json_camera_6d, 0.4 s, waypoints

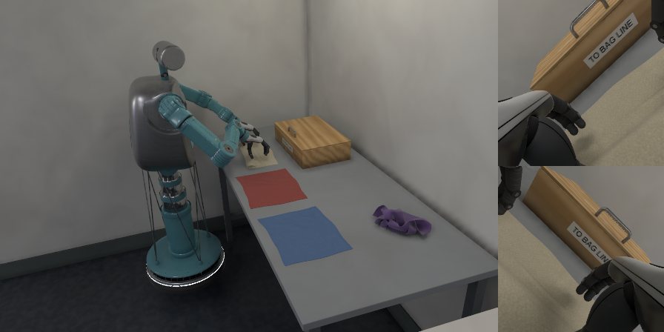R 52 -62 2202, 19 87 46, 94 -29 16, 60, tips 15 9 125, 21 84 125, 4 85 125. L 7 -140 2371, 18 87 46, -94 28 -17, 60, tips 15 -9 124, 21 -84 125, 4 -84 125. Base. Camera 963, -8 -89 -44
{"right": {"position": [0.052, -0.062, 2.202], "rotation": [-0.276, -0.404, 0.872, 0.943, -0.291, 0.164], "gripper": 0.060, "thumb": [0.015, 0.009, 0.125], "index": [0.021, 0.084, 0.125], "middle": [0.004, 0.085, 0.125]}, "left": {"position": [0.007, -0.140, 2.371], "rotation": [0.280, 0.406, -0.870, -0.943, 0.284, -0.171], "gripper": 0.060, "thumb": [0.015, -0.009, 0.124], "index": [0.021, -0.084, 0.125], "middle": [0.004, -0.084, 0.125]}, "base": [0.000, 0.000, 0.000]}

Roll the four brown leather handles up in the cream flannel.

{"right": {"position": [0.052, -0.060, 2.203], "rotation": [-0.276, -0.404, 0.872, 0.943, -0.291, 0.164], "gripper": 0.060, "thumb": [0.015, 0.009, 0.125], "index": [0.021, 0.084, 0.125], "middle": [0.004, 0.084, 0.125]}, "left": {"position": [0.008, -0.138, 2.372], "rotation": [0.280, 0.406, -0.870, -0.943, 0.285, -0.170], "gripper": 0.060, "thumb": [0.015, -0.009, 0.124], "index": [0.021, -0.085, 0.125], "middle": [0.004, -0.085, 0.125]}, "base": [0.000, 0.000, 0.000]}
